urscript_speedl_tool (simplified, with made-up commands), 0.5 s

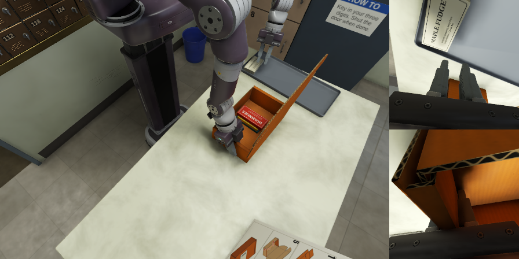R 140 696 321, 31 91 -28, 67 0 75, 17. L 293 637 731, -15 92 -36, 91 -1 -41, 22. Base. Camera 1519, -1 86 51, 100 1 0

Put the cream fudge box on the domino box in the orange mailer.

right: speedl(in_tool([0.000, 0.000, 0.000, 0.00, 0.00, 0.00]), a=5)
right: rq_move(228)
left: speedl(in_tool([0.082, -0.046, 0.006, 0.16, 0.01, 0.35]), a=5)
left: rq_move(195)
set_base([0.000, 0.000, 0.000])
